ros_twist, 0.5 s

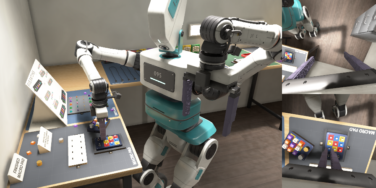R 407 -96 834, 0 0 -100, 41 91 0, 13. L 343 398 1126, 0 0 -100, 0 100 0, 128. Base. Camera 857 723 1492, -58 -69 -43, -76 65 -1

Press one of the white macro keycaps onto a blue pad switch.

right_twist: {linear: {x: -0.007, y: -0.011, z: 0.039}, angular: {x: 0.00, y: 0.00, z: -0.02}}
right_gripper: {position: 0.010}
left_twist: {linear: {x: 0.000, y: 0.000, z: 0.000}, angular: {x: 0.00, y: 0.00, z: 0.00}}
left_gripper: {position: 0.128}
cmd_vel: {linear: {x: 0.000, y: 0.000}, angular: {z: 0.000}}
